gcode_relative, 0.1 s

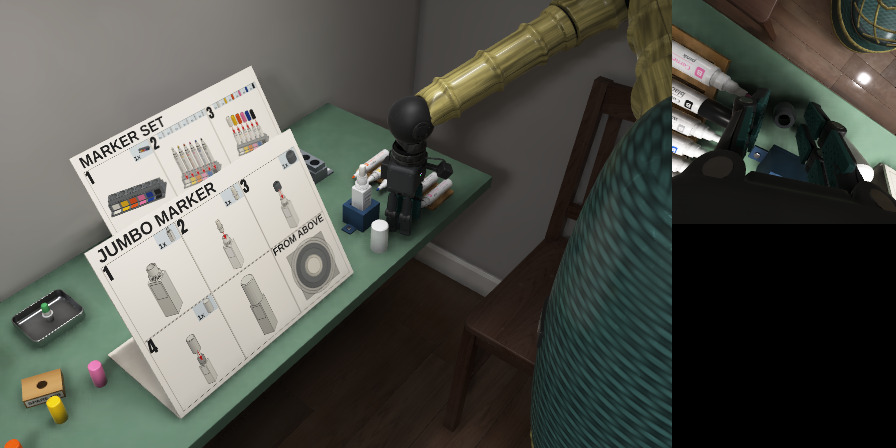R 478 -469 26, 0 0 -100, 9 100 0, 45. Camera 249 576 933, 25 -71 -66, -94 -34 0

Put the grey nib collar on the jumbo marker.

G91 G1 X-0.2 Y-0.1 Z-0.6
